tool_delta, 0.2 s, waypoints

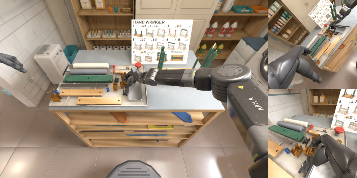R -54 566 507, -63 77 -10, -16 0 99, 33, tips 15 23 124, 24 71 125, 6 71 125, -10 40 67, -22 39 60. L -402 275 258, 0 100 0, -34 0 -94, 96, tips 15 12 123, 21 -106 124, 4 -106 125, -13 -107 122, -28 -104 102. Base. Head 0 50. Camera 1438, 0 77 64, 100 0 0

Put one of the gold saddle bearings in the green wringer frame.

R500499500500500500501t500500500i500499500m500500500r500500500l501500500 L500500500500500500500 B500500500
